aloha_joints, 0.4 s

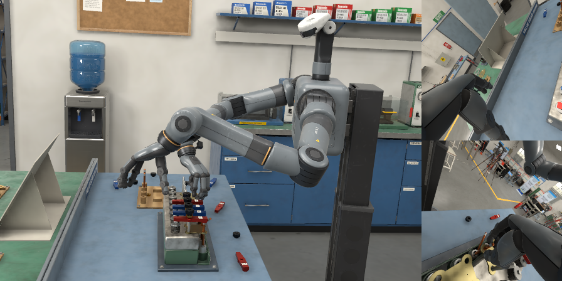R joints 73 13 -72 76 106 -66 -70, 446 191 135, 4 7 -100, -72 69 2, 16, tips 17 31 123, 25 65 124, 6 62 124, -13 41 60. L joints 2 66 16 101 67 -72 -14, 542 540 269, 5 16 -99, -96 26 -1, 96, tips 17 13 122, 29 -106 123, 6 -107 125, -18 -107 121. Torso joints 768. Base. Camera 222 1826 719, 11 -97 -23, -99 -13 5
[0.035, 1.154, 0.271, 1.764, 1.171, -1.256, -0.241, 1.00, 0.017, 0.013, 0.122, 0.029, -0.106, 0.123, 0.006, -0.107, 0.125, -0.018, -0.107, 0.121, 1.274, 0.220, -1.259, 1.334, 1.848, -1.157, -1.218, 0.16, 0.017, 0.031, 0.123, 0.025, 0.065, 0.124, 0.006, 0.062, 0.124, -0.013, 0.041, 0.060, 0.768, 0.000, 0.000, 0.000]

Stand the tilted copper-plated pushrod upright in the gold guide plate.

[0.035, 1.154, 0.271, 1.765, 1.171, -1.257, -0.240, 1.00, 0.017, 0.013, 0.122, 0.029, -0.106, 0.123, 0.006, -0.107, 0.125, -0.018, -0.107, 0.121, 1.277, 0.239, -1.256, 1.373, 1.846, -1.155, -1.194, 0.21, 0.017, 0.029, 0.123, 0.025, 0.065, 0.124, 0.006, 0.066, 0.124, -0.013, 0.040, 0.066, 0.768, 0.000, 0.000, 0.000]
